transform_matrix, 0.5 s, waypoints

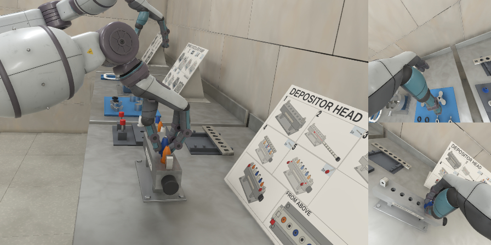R 582 -701 118, 3 0 -100, 94 -33 3, 6, tips 21 44 153, 34 70 155, 9 71 155. L 819 -127 298, 0 0 -100, -100 0 0, 119, tips 21 13 152, 30 -130 154, 6 -130 154. Camera 207 -1337 399, 53 80 -29, 84 -53 9
right matrix: 0.334 0.942 0.033 0.582 0.943 -0.334 -0.001 -0.701 0.010 0.031 -0.999 0.118; gripper: 0.006; thumb: 0.021 0.044 0.153; index: 0.034 0.070 0.155; middle: 0.009 0.071 0.155
left matrix: 0.000 -1.000 0.000 0.819 -1.000 0.000 0.000 -0.127 0.000 0.000 -1.000 0.298; gripper: 0.119; thumb: 0.021 0.013 0.152; index: 0.030 -0.130 0.154; middle: 0.006 -0.130 0.154

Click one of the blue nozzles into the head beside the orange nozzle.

right matrix: 0.334 0.942 0.032 0.582 0.943 -0.334 -0.001 -0.701 0.010 0.030 -0.999 0.095; gripper: 0.000; thumb: 0.023 0.064 0.146; index: 0.032 0.059 0.151; middle: 0.009 0.061 0.150
left matrix: 0.000 -1.000 0.000 0.820 -1.000 0.000 0.000 -0.127 0.000 0.000 -1.000 0.298
